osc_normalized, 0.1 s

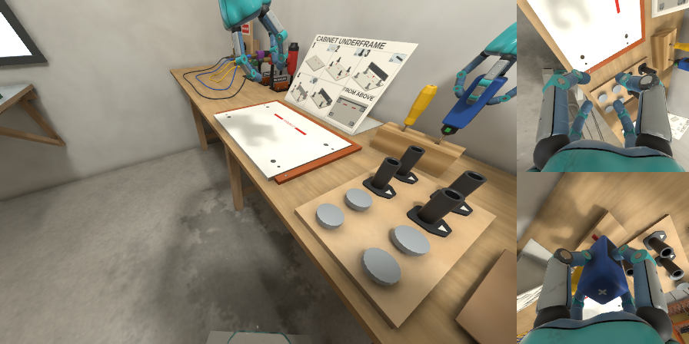R 573 -469 193, 1 0 -100, -58 81 0, 34, tips 0 -23 122, 24 0 122, 0 25 122, -24 0 122. L 551 1 251, 7 -41 -91, 80 -52 30, 51, tips 0 32 123, 32 0 123, 0 -32 123, -32 0 123. Base. Head 2 42. Camera 161 3 324, 74 3 -67, 3 -100 0

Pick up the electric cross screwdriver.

[0.001, 0.006, 0.111, 0.000, 0.000, 0.000, 0.69, 0.000, 0.000, 0.000, 0.000, 0.000, 0.000, 0.000, 0.000, 0.000, 0.000, 0.000, 0.000, 0.000, 0.000, 0.000, 0.000, 0.000, 0.000, 0.20, 0.000, 0.000, 0.000, 0.000, 0.000, 0.000, 0.000, 0.000, 0.000, 0.000, 0.000, 0.000, 0.000, 0.000, 0.000, 0.000, 0.000]
